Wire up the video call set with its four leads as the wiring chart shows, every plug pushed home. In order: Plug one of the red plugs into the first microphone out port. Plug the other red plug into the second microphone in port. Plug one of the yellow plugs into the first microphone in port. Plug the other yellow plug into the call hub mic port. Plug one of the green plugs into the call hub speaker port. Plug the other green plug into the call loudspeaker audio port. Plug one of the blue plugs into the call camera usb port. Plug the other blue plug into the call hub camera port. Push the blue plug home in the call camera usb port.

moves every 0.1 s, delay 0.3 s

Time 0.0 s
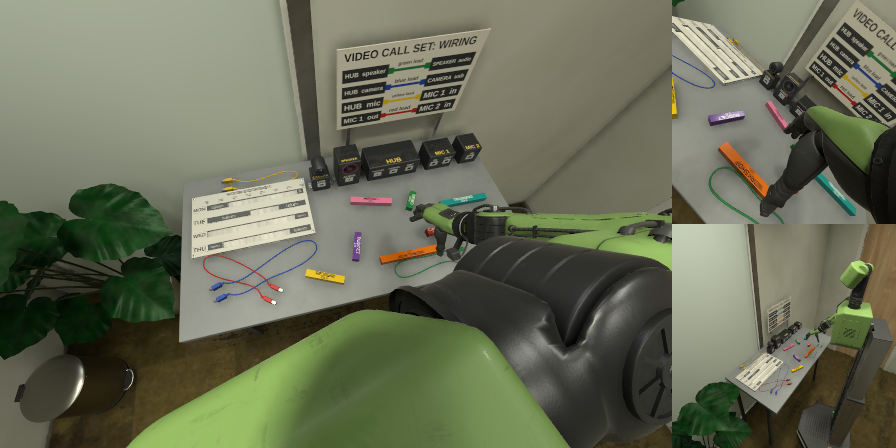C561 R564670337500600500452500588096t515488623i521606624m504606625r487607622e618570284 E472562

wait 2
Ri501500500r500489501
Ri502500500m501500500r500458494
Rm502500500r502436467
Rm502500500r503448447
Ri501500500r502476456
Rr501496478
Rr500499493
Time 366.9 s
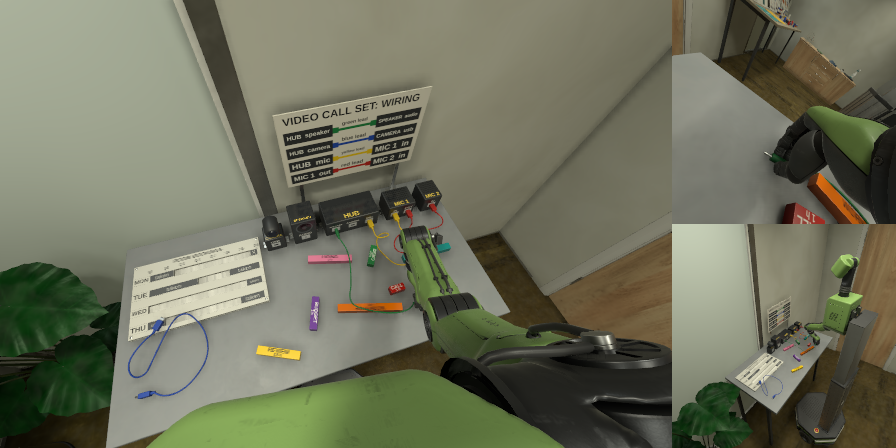C556 R567708321500600496532496405006t515534624i524555625m506556625r490541558e555624285 E491557

R501505495
R502505495498502499500m500493497r499501499
hold
hold
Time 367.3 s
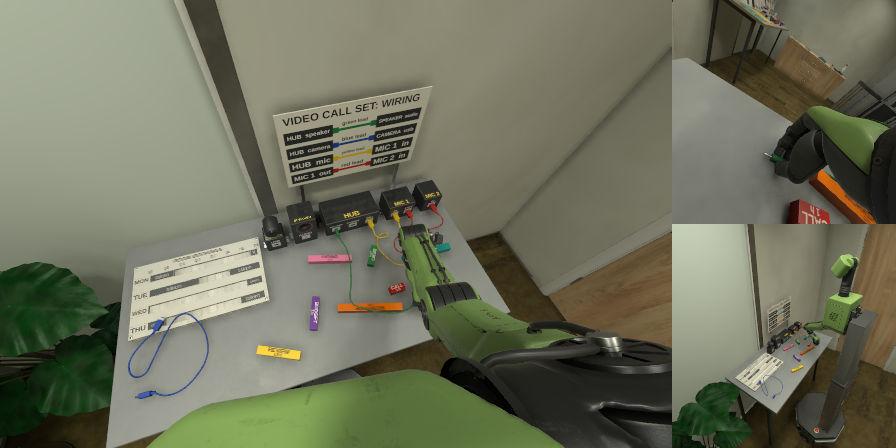C556 R567708321505600494524493403006t514534624i524555625m506557625r490542557e554622289 E491557

R502501495
R502495495
R502487497499499499500t502512497m500494498
R501479499
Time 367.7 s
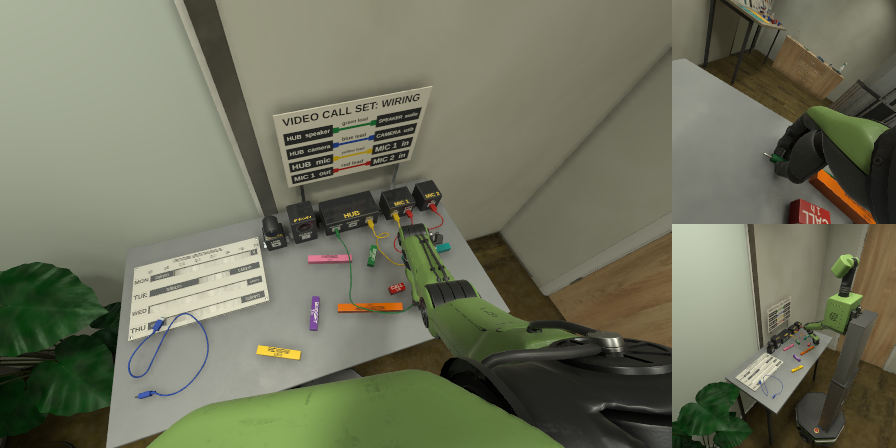C556 R567708321505600493524492403006t514534624i524555625m506556625r489543556e554622289 E491557

R499480498503499499500
R499485498506499499500t501512496
R500493498504499499500
hold
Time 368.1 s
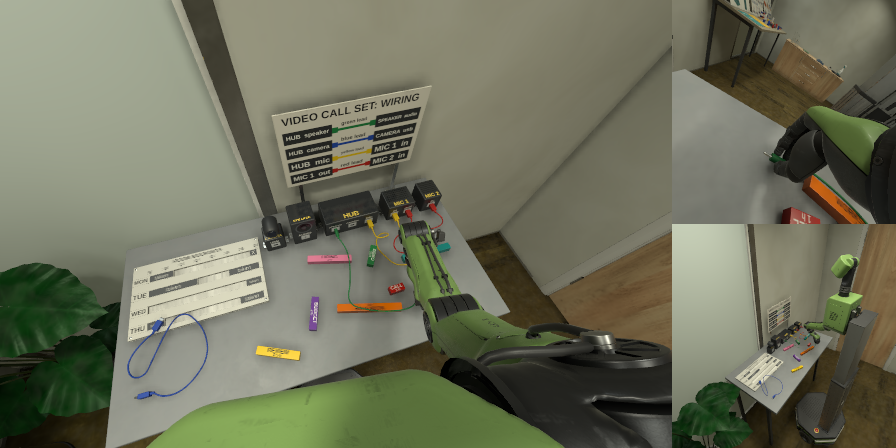C556 R567701320506600495525493403006t515534624i524555625m507556625r489543556e555626281 E491557

R500500500500500500500
R500500501
hold
R499498500503499500500
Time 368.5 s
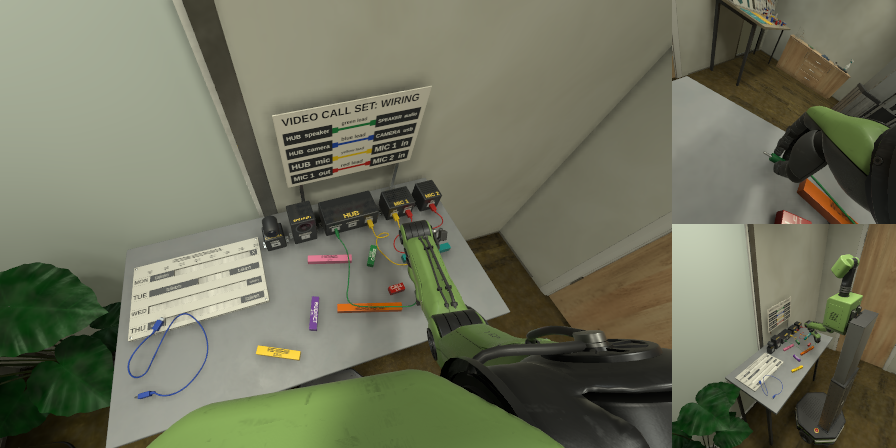C556 R567699319507600498526497403006t515534624i524555625m507556626r489543556e556627278 E491557

R498495499509497500500
R497490498514496500500t500511496i499495498m499495497
R497483497516494501500
R496478497515492502500
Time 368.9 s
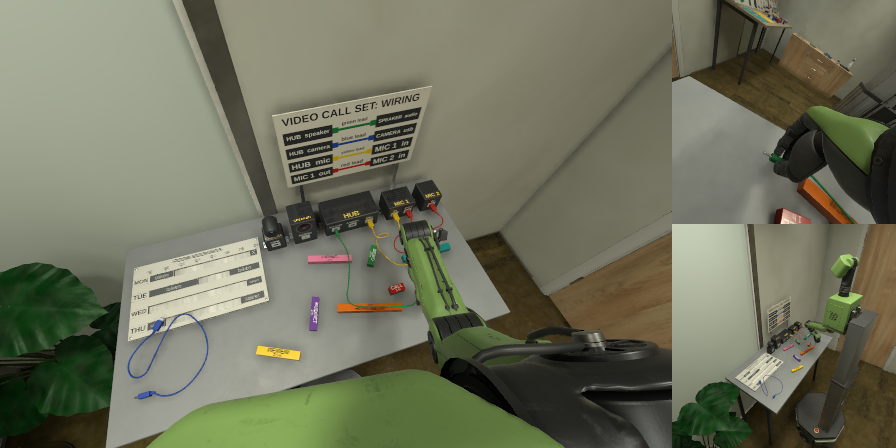C556 R566698320507600505528503404006t515534624i524555625m507556626r489543556e557628273 E491557

R495475497514490502500
R496473498512489503500
R497472498511487502500
R498471497510486502500
